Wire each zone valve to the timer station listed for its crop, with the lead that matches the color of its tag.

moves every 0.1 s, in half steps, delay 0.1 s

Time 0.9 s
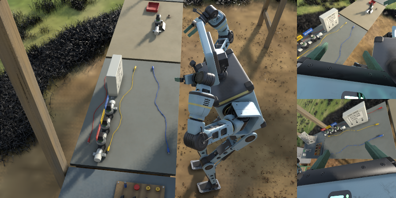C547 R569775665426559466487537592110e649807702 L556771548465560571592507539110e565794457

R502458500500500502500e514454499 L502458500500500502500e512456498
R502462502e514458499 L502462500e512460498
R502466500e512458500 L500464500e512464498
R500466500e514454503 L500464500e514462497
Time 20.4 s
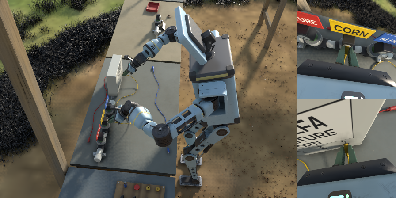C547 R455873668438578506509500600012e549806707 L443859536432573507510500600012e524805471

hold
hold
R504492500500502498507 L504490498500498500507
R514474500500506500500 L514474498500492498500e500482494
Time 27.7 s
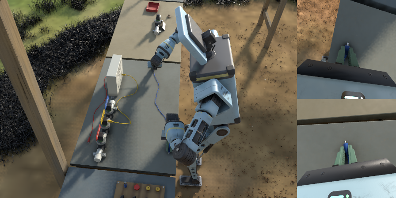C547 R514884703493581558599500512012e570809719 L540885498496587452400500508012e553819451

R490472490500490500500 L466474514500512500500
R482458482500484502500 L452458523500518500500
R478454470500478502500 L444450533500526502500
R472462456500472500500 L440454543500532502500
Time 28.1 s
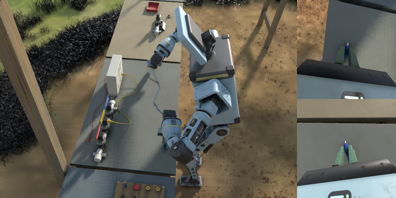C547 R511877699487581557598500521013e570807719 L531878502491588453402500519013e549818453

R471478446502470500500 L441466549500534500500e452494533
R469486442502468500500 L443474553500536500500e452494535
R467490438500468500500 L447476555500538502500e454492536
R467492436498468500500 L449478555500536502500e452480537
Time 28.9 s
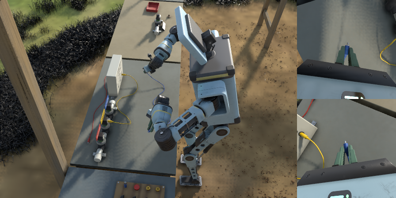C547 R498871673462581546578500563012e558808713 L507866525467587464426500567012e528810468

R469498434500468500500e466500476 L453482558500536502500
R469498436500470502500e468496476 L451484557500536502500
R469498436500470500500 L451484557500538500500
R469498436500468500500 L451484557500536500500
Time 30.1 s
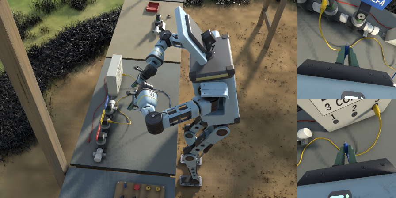C547 R474871632441580511519500598012e538808695 L471856562450587500499500600012e514800487

R446510491500488500500 L432506517500514500500
R452512501500492500500 L438510509500510500500
R462508504498494500500 L450508505
R480504502 L474506504500502502500
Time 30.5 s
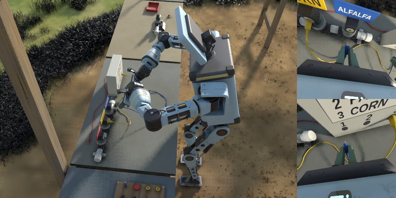C547 R463873630441580506510500599012e535809691 L457858566451587505509499600012e512799492

R494500500500500502500
R500500500
hold
L500500498
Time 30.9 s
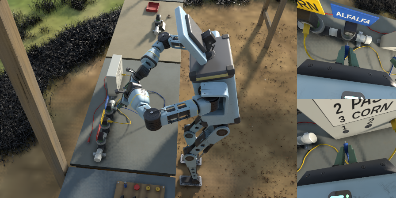C547 R461873630440580505509500600012e535809690 L455858566450586505509500600012e512800494

hold
R500500502 L498500500
R490500508500500498500 L490506500500500498500
R480502514 L480510500
R474500512e494490494 L474508502
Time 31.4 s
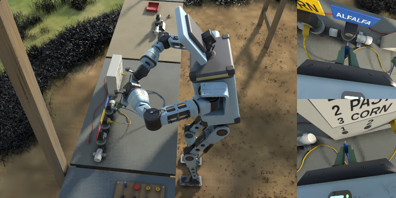C547 R460873632441580506510500600012e535809690 L454859566451587505509499600012e512800494

R474500508 L474504504
R480498504 L480502502
R486502500 L486502500
R486500500 L486498502
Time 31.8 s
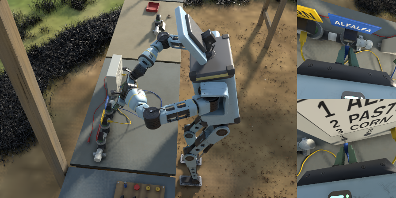C547 R455873633441581505509500600012e534807688 L449860566451587505509500600012e511801497

R486500502 L484498502
R484500504 L484500502
R480500504 L480498502
R476500504502500502500 L474498502
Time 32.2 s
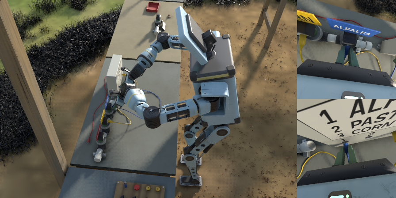C547 R453873633441581505509500600012e533808687 L447860567452588505509499600012e511801498

R474500504 L470498502
hold
L474500502500500506500
hold
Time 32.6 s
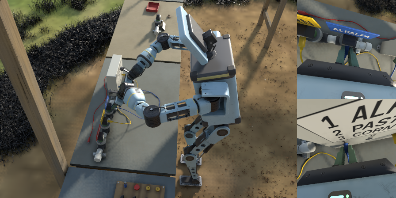C547 R452873633442581506509500600012e532808686 L446860567453588505509500600012e511801500

hold
R492500502 L490502500
R502500502 L502502498
R506500500 L504502498
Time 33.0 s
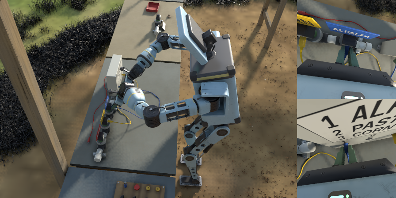C547 R452873633442581506509500600012e532808686 L446860567452588504509500600012e511801500

hold
hold
R502498500 B500500500
hold
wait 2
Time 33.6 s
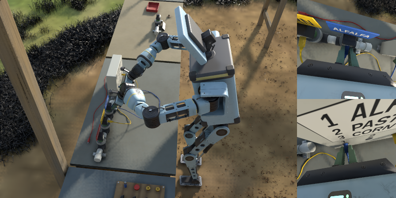C547 R452873633441580506509500600012e533808687 L446860567451587505509500600012e511801499

R500500500
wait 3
R502500500500500500515 L502502498500500500515
hold
hold
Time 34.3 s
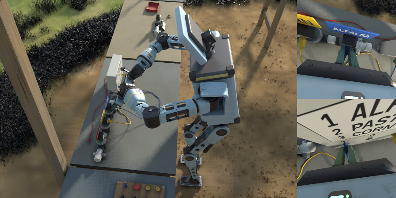C547 R452873633441580506509500600012e533808687 L446860567451587505509500600019e511801498

hold
R498498500500500500507 L500498502500500500507
R506490500500504500500 L506488500500498500500
R518474500500508498500 L516474498500494500500
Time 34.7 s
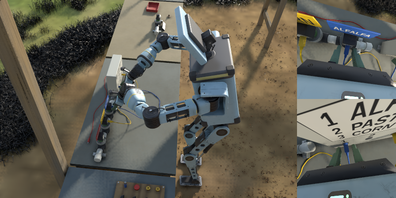C547 R452873633441580506509500600034e533808687 L446860567451587505509500600034e511801498

R528456508498516498500 L524458488502486498500
R536444518496524498500 L532448476502476496500
R538446530496528496500 L532450462502470496500
R534454542498532496500 L527462452502468496500
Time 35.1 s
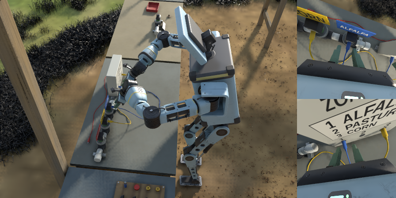C547 R458864635442581511521501598034e534805690 L451852564452588500498499600034e511797495

R531460552498534496500e514476526 L523472444502466496500
R531464556496536496500e516476528 L523476440504466496500
R531466556496536496500 L521476440504466496500
R529468556498534496500 L519480440502466496500
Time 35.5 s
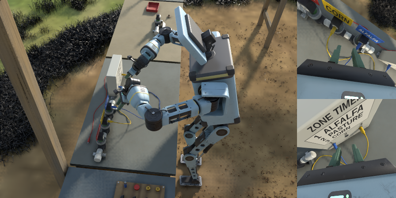C547 R465855646449583523545503589034e537800696 L457844552455589491474496596034e513794488

R523468556498534496500 L515480442502466496500e512484474
R519470556496534496500 L509480444502466496500
R513468558496534498500 L503478442502466496500
R509472560498534496500 L499482444502466494500
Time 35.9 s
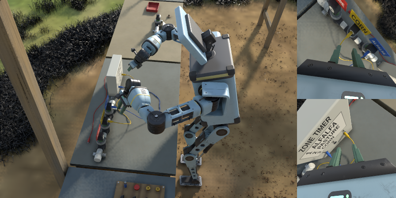C547 R471848658458585533566504575034e541796701 L460839540461590482449495586034e516791481

R501468558498534496500 L493480446504466496500
R497470558496534496500 L487480446504466496500
R493470558496534496500 L483480446502466496500
R489470558498534498500 L479480448502466496500
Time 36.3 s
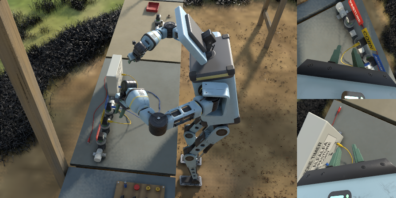C547 R472841671470587540584504555034e543794704 L459835527470592475429495570034e518790477

R485468556498534498500 L475480448502466496500
R483468556496534496500 L473480450502466496500
R481470556496534496500 L471480450502466496500
R481470558498534498500 L471480450502468496500
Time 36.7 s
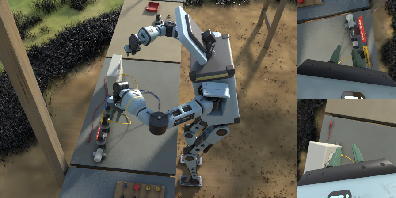C547 R469834683483589543595503531034e542791703 L454831516480593471413497549034e518788478

R483470558498534498500 L471480452504468498500
R481468556498534498500 L471478452504466498500
R481470552498532498500 L472480454502468496500
R484474546498528498500 L476484460500472498500
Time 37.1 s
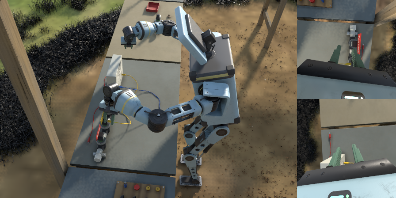C547 R466827696497590543600501505034e539788700 L447826505491595470403498525034e517786481

R490484532498518498500 L484490474500482500500
R496492514500508500500 L494494490
hold
L500498498500500500500
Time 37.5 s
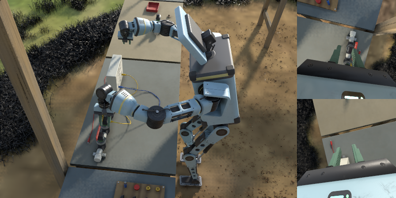C547 R463823702505591542600500490034e536785696 L444824499496595469401499511034e515784484

hold
hold
L500502502 B505498500
B516494500
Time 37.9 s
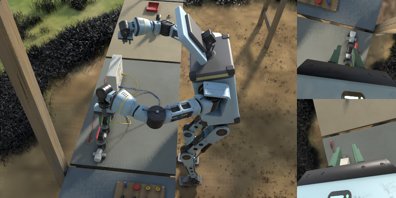C547 R463823702504591542600500490034e536785696 L444823498496595469401499511034e515784484

B529489499
B542484499
B550481499
B552480499
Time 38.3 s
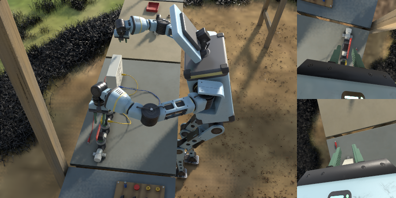C547 R453823708504591542600500490034e525785701 L433823504496595470401499511034e504784490

B548482499
B540485500
B528489500
B513495500
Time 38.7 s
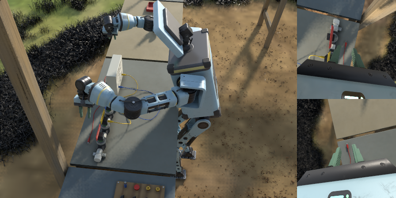C547 R432824719505591542599500490034e505785711 L411824515496595469401500511034e483784500

hold
hold
hold
hold
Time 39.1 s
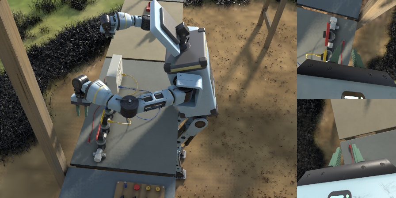C547 R430823720504591542599500490034e502785713 L409823516496595469401499511034e480784501

hold
hold
hold
hold
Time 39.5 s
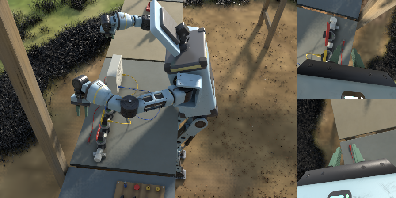C547 R429824720504591542599500490034e502785713 L409824516496595469401500511034e480784501

hold
R502518498496500500500 L500516498
R504538496490500500500 L502536496500498500500
R506560496486500502500 L506560494
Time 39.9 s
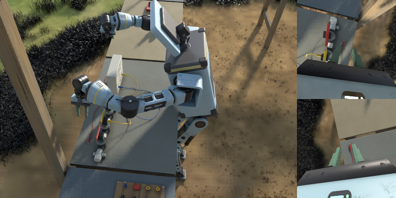C547 R429825720504591541600500490034e502786713 L409825516496595469401499511034e480784501

R506574496486500502500 L504574494500498500500
R506586496490500502500 L504584494500498498500
R504586496492500500500 L502586498
R502586498 L500586498
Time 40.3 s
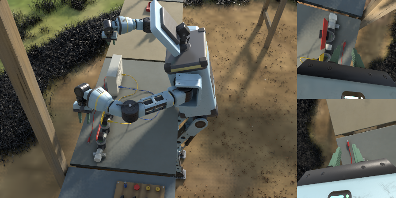C547 R431840719503594533600500490034e505794716 L410840515497595469400500510034e481792499

R500584498 L500582500
R502584498 L500584500
R502582500 L500584500
R500582500 L500582502
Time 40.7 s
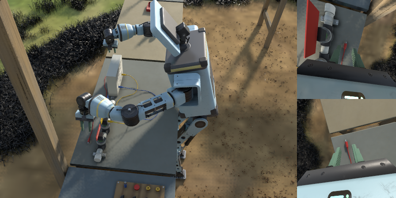C547 R431859718504595531599499490034e505802715 L410859514498595469400500509034e481801500

R500580500 L500580500
R500566500 L500566500
R500548500 L500546500
R500524500 L500524500
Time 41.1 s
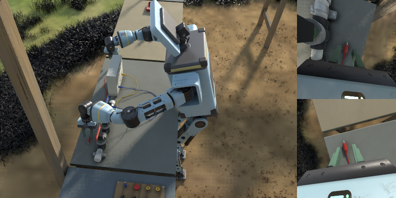C547 R431876719504595531599499490034e504810712 L410876514498595469400500509034e482808504

hold
hold
R500500500
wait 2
R500502500 L500502500
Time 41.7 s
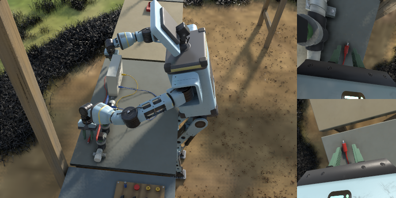C547 R431879719504595531599500490034e504811711 L410879514497595469400500509034e482810505

R496510502498500502500 L498510502
R492520504 L498518502
R492524504 L500516502
R496522502 L500510500502498500500
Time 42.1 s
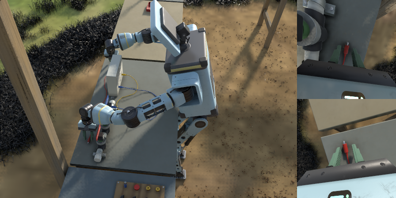C547 R430882719503595530599500490034e504812709 L410882515497595469400500509034e481811506

R498516500 L500506500
R500512500 L500506500
R500512500
R500510500500500500466 L498504500498500500466
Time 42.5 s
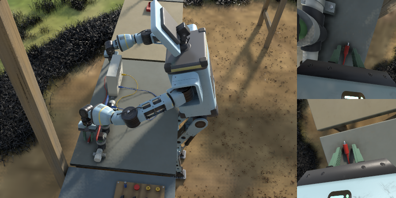C547 R430884719503595530599500490034e503813707 L410883515497595470400500508034e481811506

R500508500 L498500502
hold
R494506502
R496504502 L498502500
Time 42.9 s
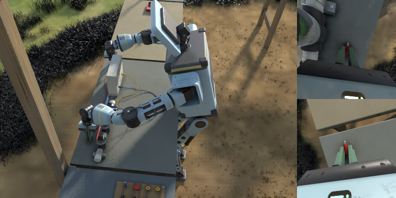C547 R430884719503595530599500490012e503813707 L410883515497595469400500508012e481812507

R498504502
L498502500
L498504500
hold
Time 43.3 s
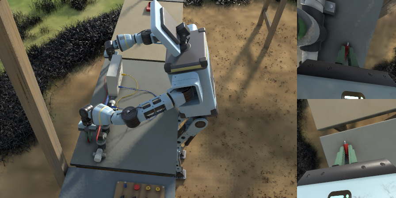C547 R429884719503595530599500490012e503813708 L410883515498595469400500508011e481812507

R500506502
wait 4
R500480502 L500480500
R500452502 L500450500
R498420502 L500418498
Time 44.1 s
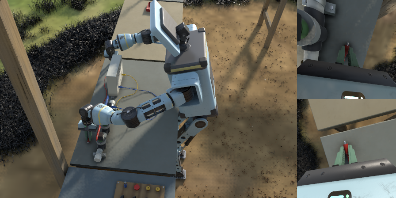C547 R429882719503595531599500490012e503813708 L410880515497595469400500509011e481811506

R502402500 L502402498
R502394498 L502396498
R500394500 L500396498
R500398502500500498500 L500396498500500500500
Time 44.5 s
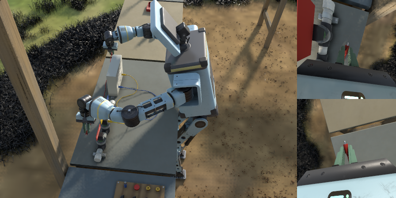C547 R430860719502595530600501490012e505804714 L410859514497595469400500509011e482802500

R502396500 L502394500
R504394500502500498500 L506394498498500500500
R508396500504500498500 L510396498
R514396500506500500500 L516396496496500500500e504442492
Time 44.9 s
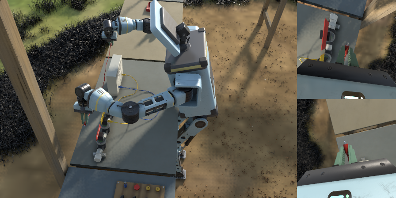C547 R430837719503595531600500490012e504794716 L411835514497595469400499509011e481792498

R520396498506500500500e508444510 L522396496492500500500e508426492
R530402498508500498500e514432512 L530400496490500500500e514418490
R536410498510500498500e520428512 L536408494490500500500e518422486
R532426498508502498500e520438510 L532426494492498500500e522436490
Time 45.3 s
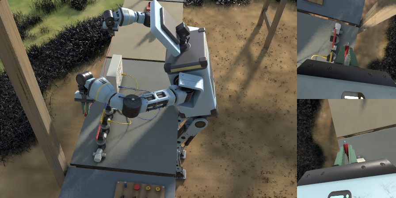C547 R436814719503593536600500491012e506781718 L416813514496593463400499509011e483777496

R524448498506502498500e514456504 L524448496494498500500e514454496
R512474498504500498500 L512474498496500500500e508474498
L502492500
hold
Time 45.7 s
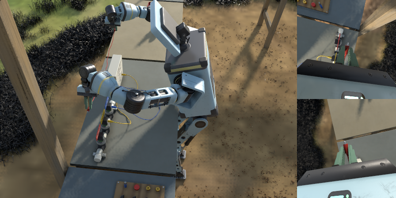C547 R440804718504592540600500490012e510771719 L421803513496592460400500509011e487766494

R498500500
L500500500
R500500500
hold
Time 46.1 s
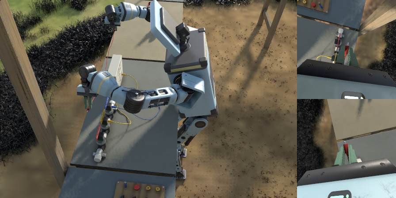C547 R440804718504592540600500490012e509771719 L421803513496592460400500509011e487766495

hold
hold
B494500500
B482500500
